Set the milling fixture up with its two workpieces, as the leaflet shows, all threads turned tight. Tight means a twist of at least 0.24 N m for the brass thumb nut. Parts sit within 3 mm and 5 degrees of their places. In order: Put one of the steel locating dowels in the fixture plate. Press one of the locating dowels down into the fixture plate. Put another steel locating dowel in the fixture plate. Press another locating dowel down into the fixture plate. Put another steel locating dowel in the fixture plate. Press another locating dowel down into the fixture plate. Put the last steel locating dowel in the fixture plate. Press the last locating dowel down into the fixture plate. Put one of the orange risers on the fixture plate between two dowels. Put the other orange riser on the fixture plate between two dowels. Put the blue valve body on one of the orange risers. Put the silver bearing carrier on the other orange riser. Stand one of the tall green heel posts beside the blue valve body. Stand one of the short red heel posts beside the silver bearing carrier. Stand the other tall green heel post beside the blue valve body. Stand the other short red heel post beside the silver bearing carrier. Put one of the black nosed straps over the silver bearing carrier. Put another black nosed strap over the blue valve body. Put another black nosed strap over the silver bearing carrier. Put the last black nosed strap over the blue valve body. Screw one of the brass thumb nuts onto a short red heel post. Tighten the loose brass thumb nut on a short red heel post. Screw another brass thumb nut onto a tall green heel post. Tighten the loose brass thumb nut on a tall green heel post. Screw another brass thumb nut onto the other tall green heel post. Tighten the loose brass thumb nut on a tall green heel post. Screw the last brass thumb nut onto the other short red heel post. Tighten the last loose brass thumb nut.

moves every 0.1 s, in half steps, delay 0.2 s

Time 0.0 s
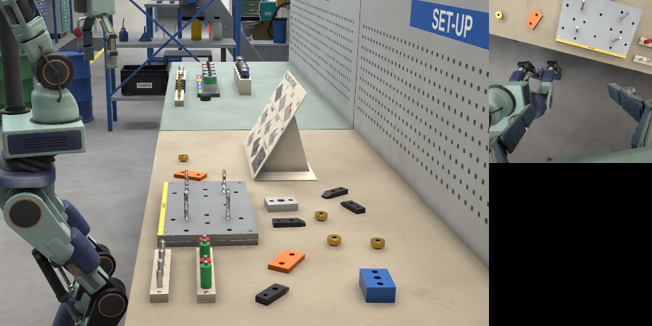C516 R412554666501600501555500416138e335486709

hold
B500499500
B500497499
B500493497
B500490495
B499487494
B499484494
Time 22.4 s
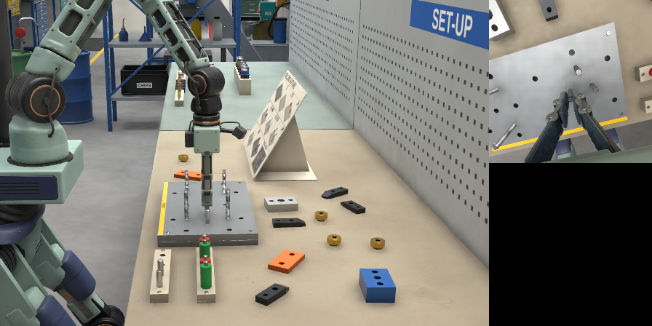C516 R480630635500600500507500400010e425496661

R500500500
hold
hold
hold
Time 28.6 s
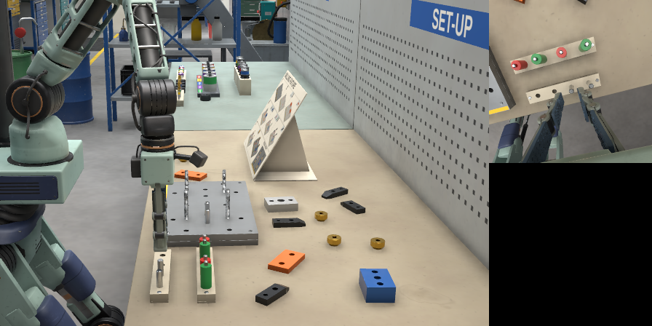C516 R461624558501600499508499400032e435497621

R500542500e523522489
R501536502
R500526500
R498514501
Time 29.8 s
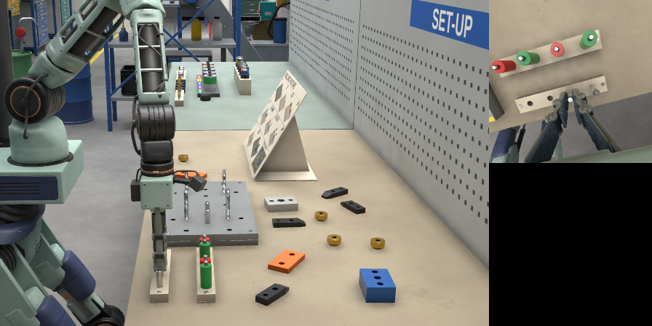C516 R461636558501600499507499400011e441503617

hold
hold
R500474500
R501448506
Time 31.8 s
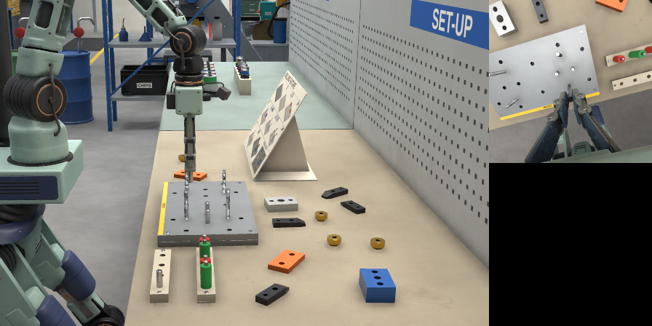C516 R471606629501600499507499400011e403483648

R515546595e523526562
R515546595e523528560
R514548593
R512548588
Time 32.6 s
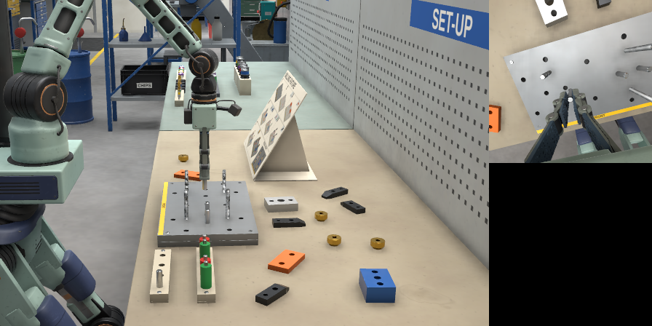C516 R477625668500600499507499400011e412494672

hold
R500500500
hold
hold
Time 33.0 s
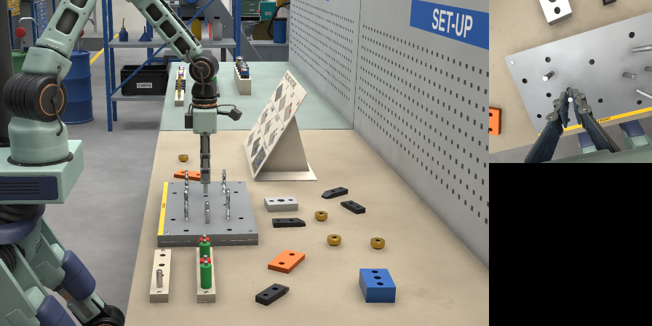C516 R477627669501600500507500400011e413496673

R501500502
R500504504
R501508506
R500510504
R501510502
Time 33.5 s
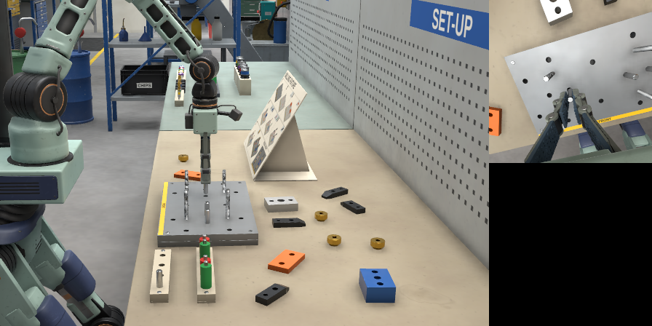C516 R477627669501600500507500400011e414496674

R500510500
R500510500
R500510500
R500514500
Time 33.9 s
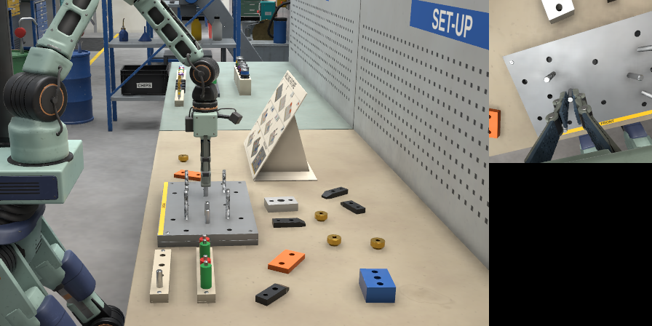C516 R477630670501600500507500400011e415497675

R500516500
R500500500
hold
hold
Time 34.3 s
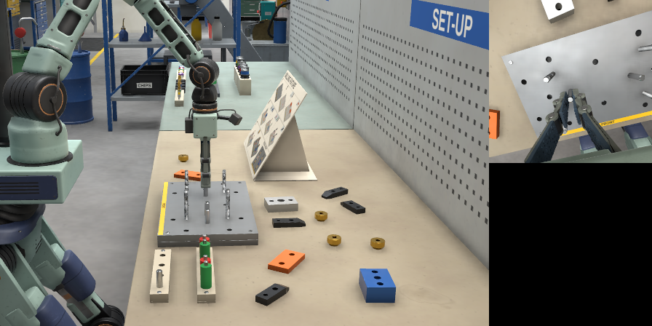C516 R477630670501600500507500400010e416497675

hold
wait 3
R500500500501498502500
R500502500
R498506501
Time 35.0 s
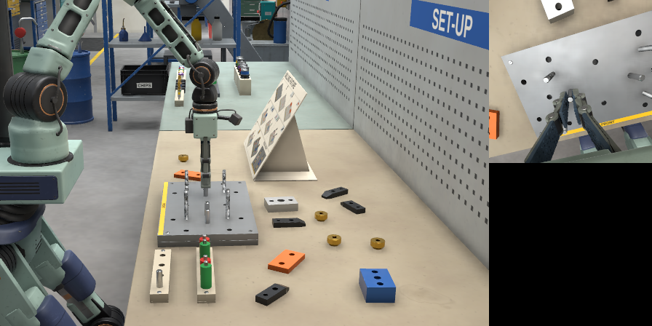C516 R477630670501600500507500400010e415497675

R498510501500500500500
R500500500
hold
hold
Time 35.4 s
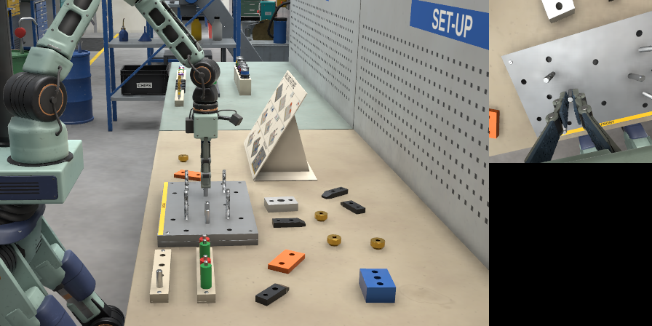C516 R477630670500600500508500400010e416497674

hold
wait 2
R498500501500500500511
hold
hold
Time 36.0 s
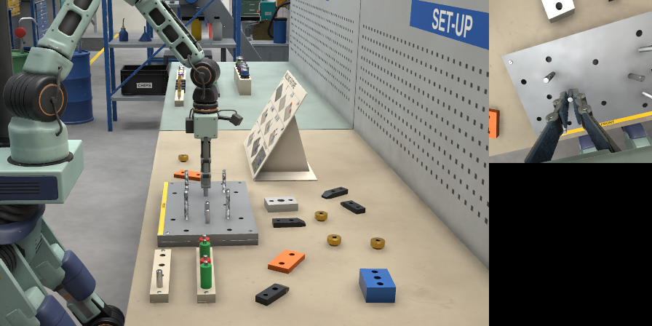C516 R477630670500600500508500400010e416497674

hold
R500498500
R500488500
R500474500
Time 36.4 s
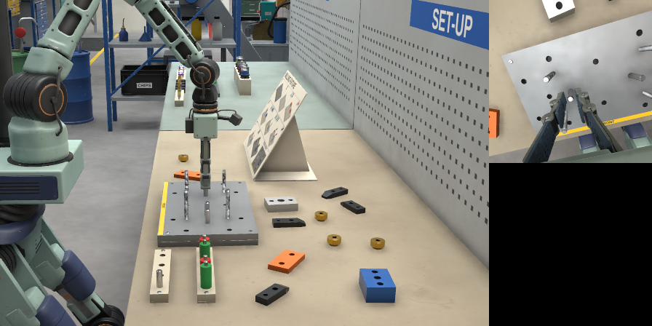C516 R477630670500600500508500400022e416497674

R500470500
R499474498
R500484500
hold
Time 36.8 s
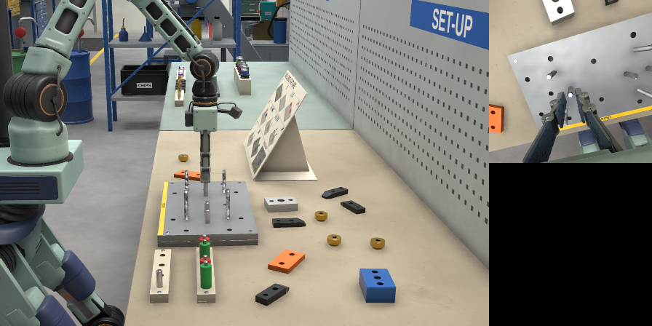C516 R477625670500600500508500400022e413495673

R500498500
R500500500500500500478
hold
hold
hold
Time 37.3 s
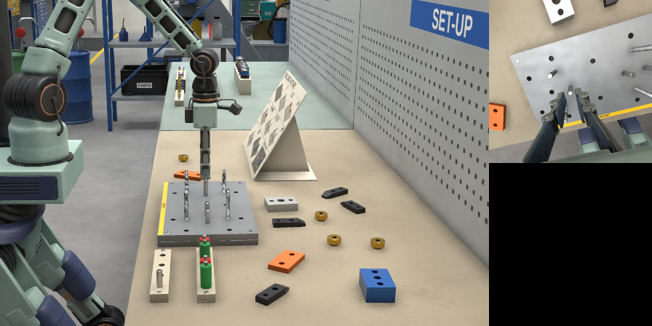C516 R477624670500600500508500400021e412494672

hold
hold
hold
R500508500
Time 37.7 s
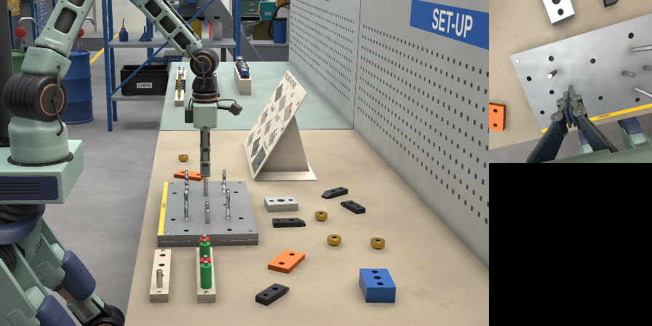C516 R477624670500600500508500400000e412494672

R499518498
R499522498
R498522501
R496528500
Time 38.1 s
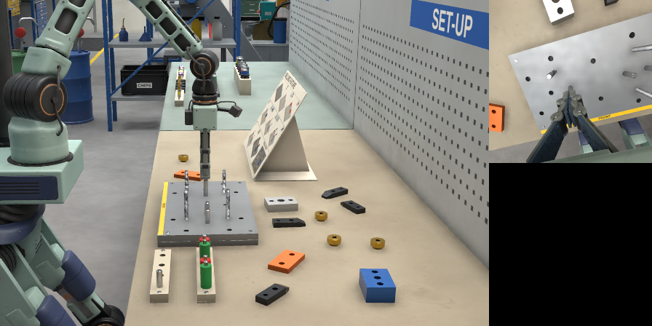C516 R477626670500600500508500400000e413495672

R495536498
R496542497
R495542498
R495536498
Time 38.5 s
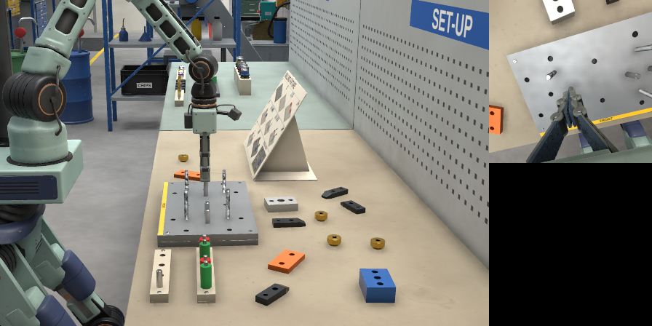C516 R477627670501600501507501400000e414496673

hold
hold
R497518499499500503500
R498500501500500500500
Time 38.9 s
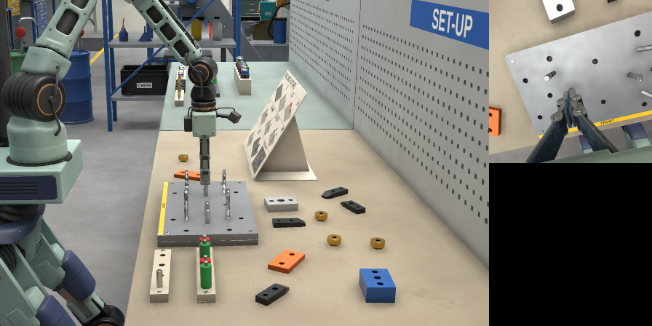C516 R477629670501600501507501400000e415496673

R498474501
R497448499500500500532e469478486
R498440487e468474480
R497444475e473474471
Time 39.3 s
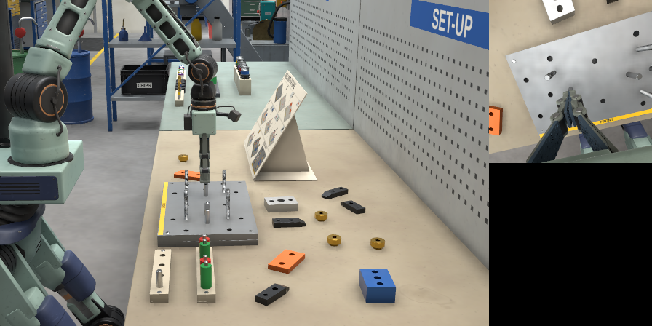C516 R477627670502600501507501400000e413495671

R493458445e481476460
R489474418e489478454
R488484401e496480451
R486488393e500484453
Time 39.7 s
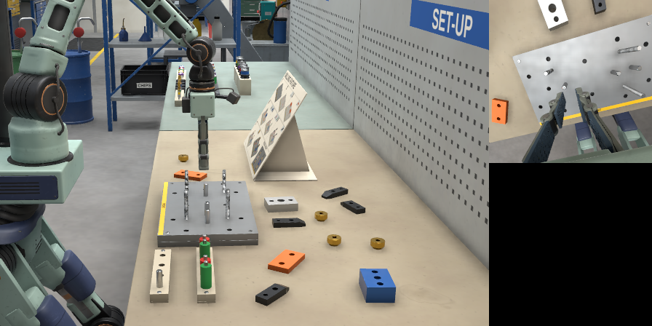C516 R476615663502600501508501400032e407489665

R486494393e505490460
R488496393e509492464
R488498393e513496467
R489500394
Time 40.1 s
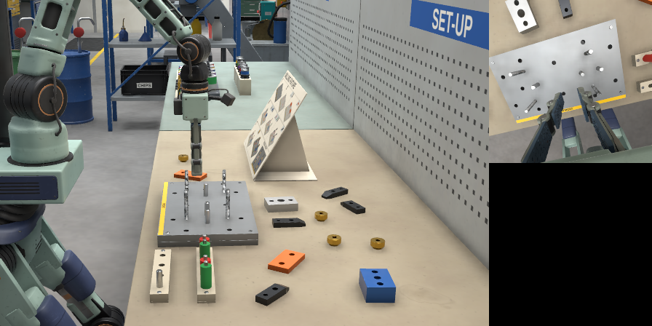C516 R473612641501600502507502400032e406485654

R487504395
R486508393
R487512395
R488514393
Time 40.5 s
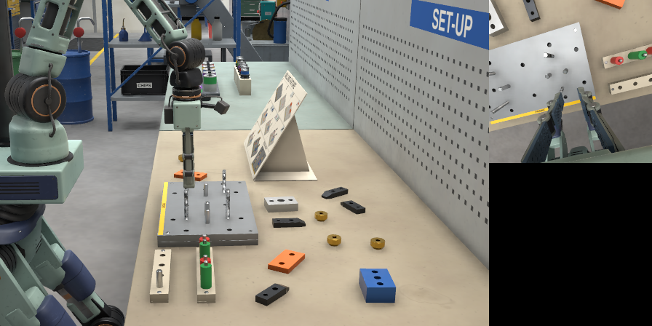C516 R470612617501600502507502400032e410485647

R488516393498500501500e554520474
R489514394
R488516393
R488516393498502501500
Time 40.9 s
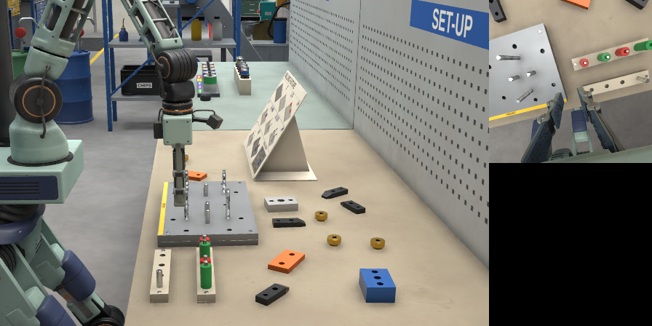C516 R467614597501600502507501400032e419487640

R489516394
R488514397
R486514398e539532443
R489518403
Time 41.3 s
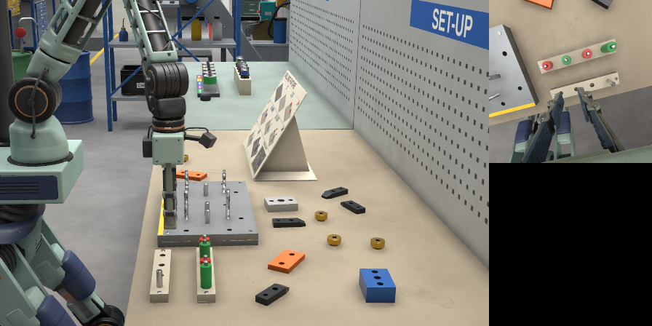C516 R464618570500600501507501400032e430493629

R491524427
R493526450
R497516475
hold
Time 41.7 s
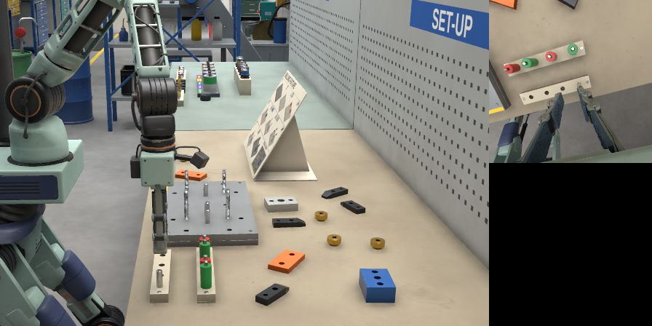C516 R462622550500600501507501400032e438500616

hold
hold
R503514496498500501500
R504530494
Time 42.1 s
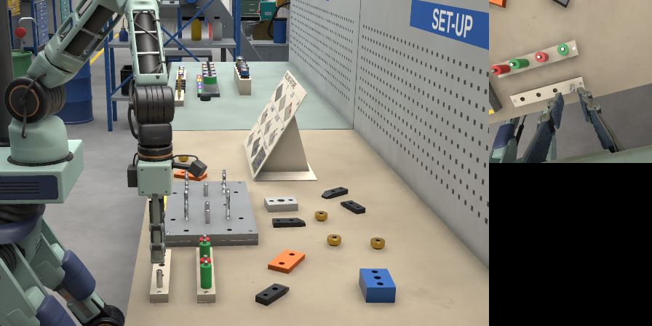C516 R461625547500600501507501400032e439502613

R502540495
R501540497
R500534500
R500526500
